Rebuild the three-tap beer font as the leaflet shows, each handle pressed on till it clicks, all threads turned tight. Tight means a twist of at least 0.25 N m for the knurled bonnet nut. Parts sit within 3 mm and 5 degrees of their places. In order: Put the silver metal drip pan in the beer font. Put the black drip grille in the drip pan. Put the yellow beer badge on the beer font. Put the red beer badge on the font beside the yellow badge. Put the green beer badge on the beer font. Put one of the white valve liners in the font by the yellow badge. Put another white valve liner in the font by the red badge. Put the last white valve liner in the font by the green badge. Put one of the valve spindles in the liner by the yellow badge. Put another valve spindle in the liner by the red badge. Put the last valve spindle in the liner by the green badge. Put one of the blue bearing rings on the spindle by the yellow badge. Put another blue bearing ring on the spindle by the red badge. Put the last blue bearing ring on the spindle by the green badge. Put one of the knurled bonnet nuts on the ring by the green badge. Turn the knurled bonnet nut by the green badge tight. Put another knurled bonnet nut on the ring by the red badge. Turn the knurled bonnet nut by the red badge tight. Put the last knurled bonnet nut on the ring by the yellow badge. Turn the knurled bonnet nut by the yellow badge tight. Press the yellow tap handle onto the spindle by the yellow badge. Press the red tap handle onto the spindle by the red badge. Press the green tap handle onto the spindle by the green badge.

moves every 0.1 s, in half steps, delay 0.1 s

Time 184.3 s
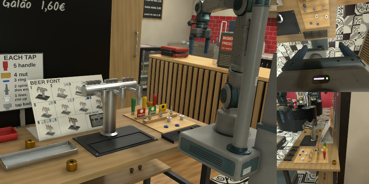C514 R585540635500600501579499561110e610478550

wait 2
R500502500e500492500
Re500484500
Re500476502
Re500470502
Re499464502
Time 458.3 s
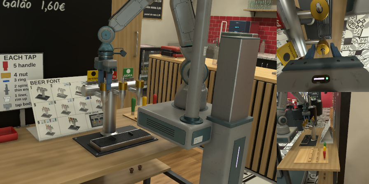C514 R468577561499600500571500430051e536461564

R500500502500380500500
R500500500500378502500
R500500500500378502500
R500498500500380500500
R500500502500380500500
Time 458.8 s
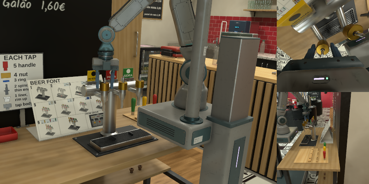C514 R468576561499600500594501534051e536461567

R500500500500380500500
R500500500500380500500
R499500502500380500500
R499500502500380502500
R500500500500378502500
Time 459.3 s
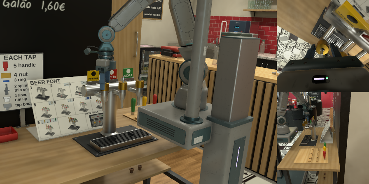C514 R468576561500600500510500599051e535461570

R502500500500378500500
R500500502500380500500
R499500502500380502500
R500500500500380502500e499504527
R500500500502380501500
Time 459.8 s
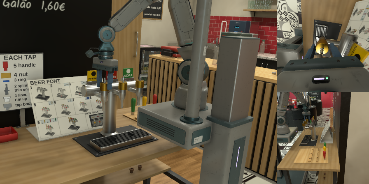C514 R468576561499600500415500552051e535462575

R500500502502380500500
R500498500500378500500
R500498500500378500500
R500500502500380502500
R500500502500380502500
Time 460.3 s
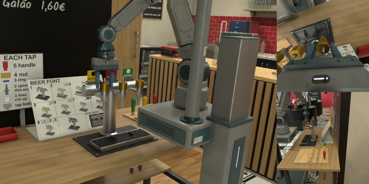C514 R468576561500600500416500445051e534464583

R500500502500380500500
R498500500500388500500
R498500500500430500500
hold
R502500500500496500500
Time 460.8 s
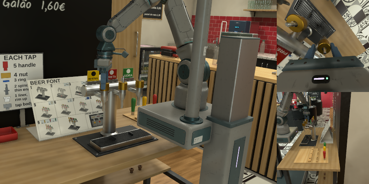C514 R468576561500600500498500400051e533467593

hold
hold
R500500500500550500476
R500500498500600500500
R501500504500620500500
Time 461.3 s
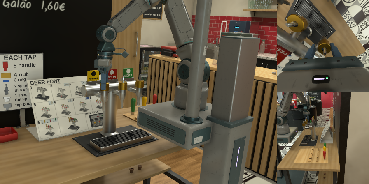C514 R468577561499600499487499401043e533467592

R501500506500622500500
R501500504500620498500
R501500504500620498500
R501500504500620500500
R499500502500622500500
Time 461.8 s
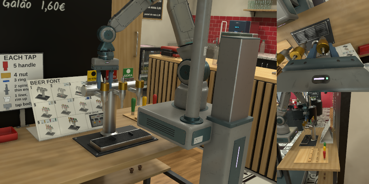C514 R468577561499600499405499468040e534463581

R499500502500622498500
R499500502500620498500
R497500503500620498500
R497500503500620498500
R497500503500620498500
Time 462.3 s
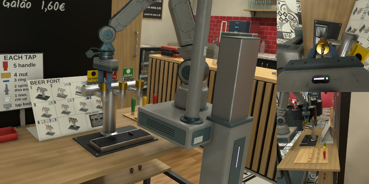C514 R469577561499600500430499571040e535462574

R495500505500622500500
R495500505500622500500
R495500505500620500500
R495500505500620500500
R496500507500622500500
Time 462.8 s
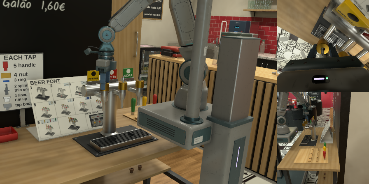C514 R469577560500600500533500594040e535461569

R496500507500622500500
R496500507500620500500
R498500507500620500500
R498500507500622500500
R498500507500622500500
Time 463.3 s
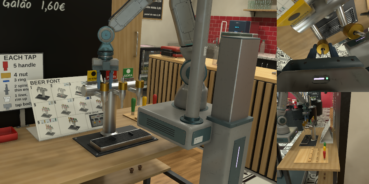C514 R468577560500600500599500511039e535461566

R498500507500620500500
R500500506500620500500
R500500506500604500512
R500500506500522500500
R500500502500432500500
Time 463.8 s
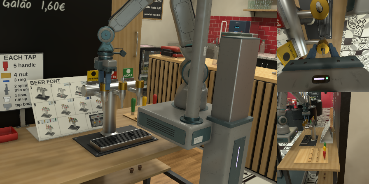C514 R468577561499600500557501418051e536461563

R500502500500388500500
R500500500500378500500
R500500500500378500500
R500500500500378502500
R500500500500380502500
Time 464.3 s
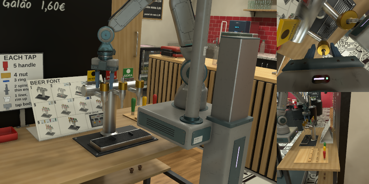C514 R468577561499600500600501493051e535461566

R500500500500380500500
R500500500502380500500
R500500500500380500500
R502500501500380500500
R500500502500378502500
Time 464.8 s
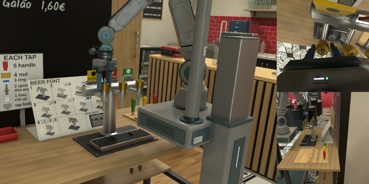C514 R468577561499600500549500587051e535461569

R500500500500378502500
R500500500500380500500
R500500502500380500500
R500498502500380502500
R500498500500380502500e500504525
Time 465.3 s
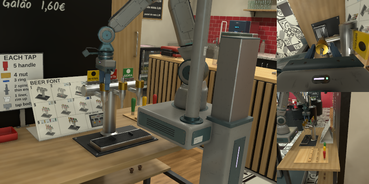C514 R468577561499600499443500582051e535462573

R500500500502380501500
R500500502502380500500
R502500500500380500500
R500500500500380500500
R500500500500378502500
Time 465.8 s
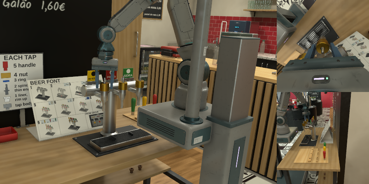C514 R468577561499600500401499484051e534463580

R500498500500378502500
R500500500500380500500
R500500502500380500500
R499500502500388500500
R500500500500430502500
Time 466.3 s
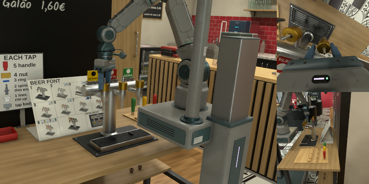C514 R468577561500600500472500404051e533466590

R500500500
R502500500500496500500
hold
R500500500
R500500500500510500476
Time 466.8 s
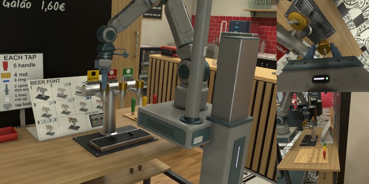C514 R468577561499600500504500400051e533467594

R500500500500552500500
R500500506500596498500
R500500506500618498500
R500500506500622500500
R500500506500622500500
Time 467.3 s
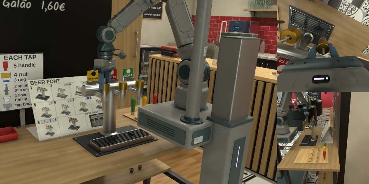C514 R468577560500600500449500414040e533465587

R499500504500622500500
R499500504500624500500
R499500504500624498500
R499500504500622498500
R499500504500622498500
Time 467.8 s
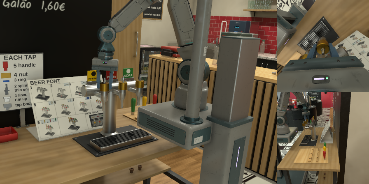C514 R468577561499600500400499509040e535463577

R497500505500624498500
R497500505498624499500
R497500505498622499500
R497500505498622499500
R497500505498624500500
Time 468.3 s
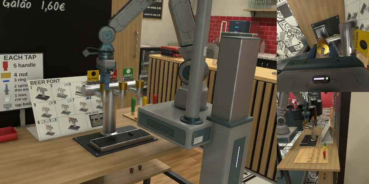C514 R468577561499600500465499594040e535462572

R498500507498624500500
R498502507498622499500
R498502507498622500500
R498502507498624500500
R498502507498624500500
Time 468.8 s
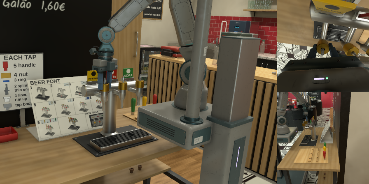C514 R468577560499600500569500572040e535461568

R498502507498624500500
R498502507498624500500
R498502507500624500500
R498502507500622500500
R500502506500622500500
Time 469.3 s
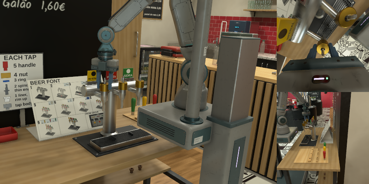C514 R468577560499600500595501468040e535461565

R500502506500606500511
R500502506500524500500
R499500504500434500500
R500498500500388500500
R501500498500380500500
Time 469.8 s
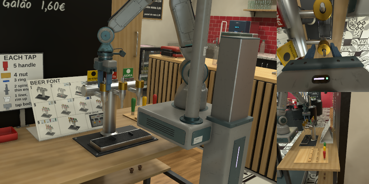C514 R468577562499600500574501432051e535461564

R500500498500378500500
R500500500500378500500
R500500500500380500500
R500500500500380500500
R500500500500380500500
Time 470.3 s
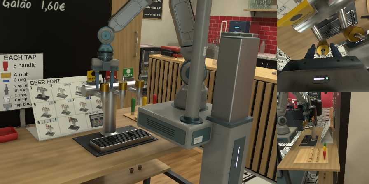C514 R468577561499600500593500537051e535461567

R500500502500380500500
R500500502500380502500
R500500502500378502500
R502500500500378500500
R502500500500380500500
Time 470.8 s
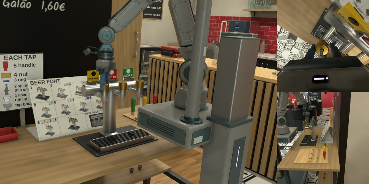C514 R468577561499600500506500600051e535461570

R500498500500380500500
R500498502500380500500
R500500500500380502500e496504526
R500500500500380502500
R500500502500380502500
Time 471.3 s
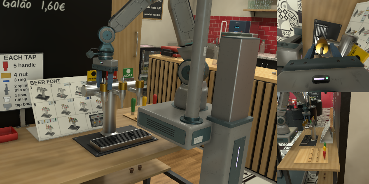C514 R468577561499600500413499549051e535462575

R500500500502380500500
R500500500502378500500
R500500500500378500500
R500500502500380502500
R500500502500380502500
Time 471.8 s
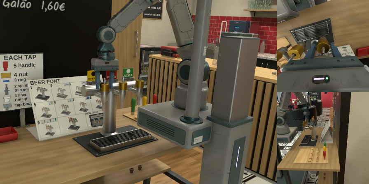C514 R468577561500600500419500442051e534464583

R500498500500380500500
R500500500500388500500
R500500500500430500500
R500500500500474500500
hold
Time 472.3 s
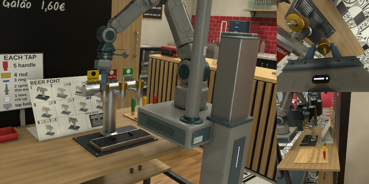C514 R468577561500600500502500400051e532467594

hold
R500500500500552500476
R500500500500602500500
R500500500500620500500
R501500506498620500500
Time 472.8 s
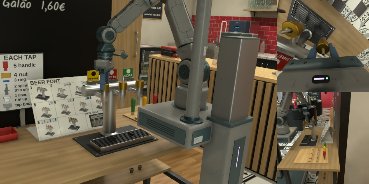C514 R468577560499600500468500405040e533466589

R501500506500620500500
R499500504500622498500
R499500504498622500500
R499500504500622500500
R499500502500622500500
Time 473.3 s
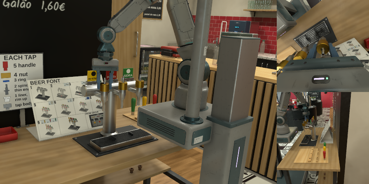C514 R468577561499600500401499487039e534463579

R499500502500622500500
R497500503500620500500
R497500503500620500500
R497500503500622500500
R495500505500622500500
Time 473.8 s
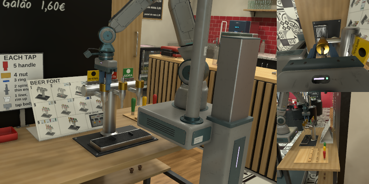C514 R469577561499600500445500584039e535462573

R495500505498622499500
R495500505498622499500
R495500505498622500500
R496500507498622500500
R496500507498622500500
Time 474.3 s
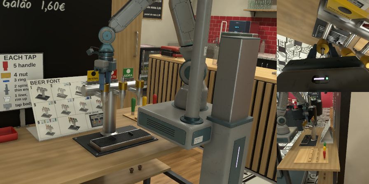C514 R469577560499600500552500585039e535461568

R496500507498622500500
R496500509498622500500
R498500509498620500500
R498500509500622500500
R498500509500622500500
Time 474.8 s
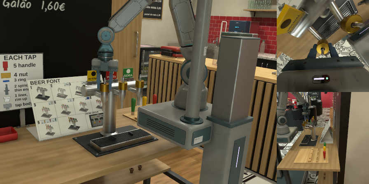C514 R468577560499600500600501490039e535461565

R500500508500622500500
R500500508500606500512
R500500508500522500500
R501500506500432500500
R502500500500388500500
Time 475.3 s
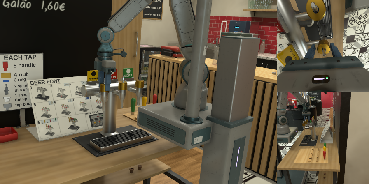C514 R468577561499600500560501420051e535461563

R501500498500378500500
R500500500500378500500
R500500500500378500500
R500500500500378500500
R500500500500380500500
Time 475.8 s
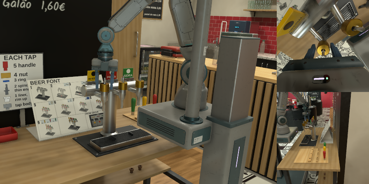C514 R468577561499600500599501516051e535461566

R500500500500380502500
R500500500500380502500
R500500502500380500500
R500500502500380500500
R500500500500380500500
